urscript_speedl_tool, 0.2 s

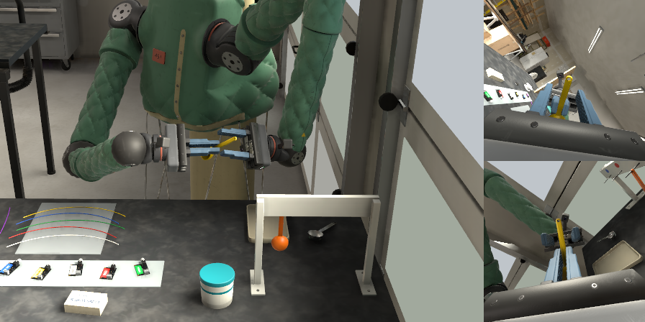R -55 658 1439, 98 4 18, 10 68 -73, 9. L -30 639 1425, -82 -31 -49, -14 -71 69, 45. Camera 900, 1 43 90, 100 -2 0

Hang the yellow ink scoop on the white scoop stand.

speedl(in_tool([0.000, 0.000, 0.001, 0.00, 0.00, 0.00]), a=5) # right
rq_move(255) # right
speedl(in_tool([-0.002, 0.004, 0.003, 0.00, 0.00, 0.00]), a=5) # left
rq_move(244) # left
